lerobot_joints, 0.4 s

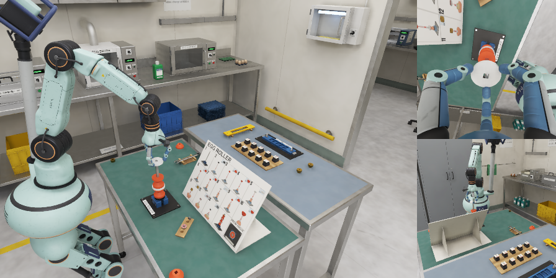R joints 35 6 115 6 51 160, 326 -225 248, 1 -1 -100, -95 31 -1, 53, tips 0 -36 146, 30 17 146, -29 16 146. Torso joints 262. Base. Camera -50 -1179 902, 49 72 -48, 83 -56 1
{"j1.pos": 34.6, "j2.pos": 5.8, "j3.pos": 115.1, "j4.pos": 6.1, "j5.pos": 51.5, "j6.pos": 159.9, "grip.pos": 37, "thumb_x.pos": 0.0, "thumb_y.pos": -35.7, "thumb_z.pos": 146.2, "index_x.pos": 29.6, "index_y.pos": 17.0, "index_z.pos": 146.0, "middle_x.pos": -28.8, "middle_y.pos": 16.5, "middle_z.pos": 146.3, "t1.pos": 262.1, "forward.pos": 0.0, "left.pos": 0.0, "turn_left.pos": 0.0}

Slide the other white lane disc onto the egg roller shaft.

{"j1.pos": 34.5, "j2.pos": 6.7, "j3.pos": 115.8, "j4.pos": 6.3, "j5.pos": 49.8, "j6.pos": 159.8, "grip.pos": 27, "thumb_x.pos": 0.0, "thumb_y.pos": -29.7, "thumb_z.pos": 144.8, "index_x.pos": 20.7, "index_y.pos": 12.3, "index_z.pos": 143.4, "middle_x.pos": -19.8, "middle_y.pos": 11.1, "middle_z.pos": 143.7, "t1.pos": 262.1, "forward.pos": 0.0, "left.pos": 0.0, "turn_left.pos": 0.0}
